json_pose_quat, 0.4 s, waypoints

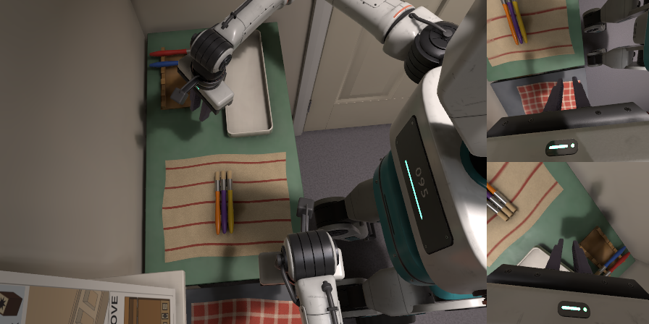R 507 -317 846, 21 -11 -97, 57 -79 21, 23. L 346 99 892, 1 0 -100, -100 4 -1, 24. Base. Camera 423 176 1674, -1 -39 -92, -99 10 -3
{"right": {"position": [0.507, -0.317, 0.846], "rotation": [0.084, 0.943, 0.312, 0.083], "gripper": 0.023}, "left": {"position": [0.346, 0.099, 0.892], "rotation": [0.002, -0.693, 0.721, -0.003], "gripper": 0.024}, "base": [0.000, 0.000, 0.000]}

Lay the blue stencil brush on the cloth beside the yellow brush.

{"right": {"position": [0.537, -0.414, 0.849], "rotation": [0.039, 0.988, 0.143, 0.039]}, "left": {"rotation": [0.002, -0.693, 0.720, -0.002]}}
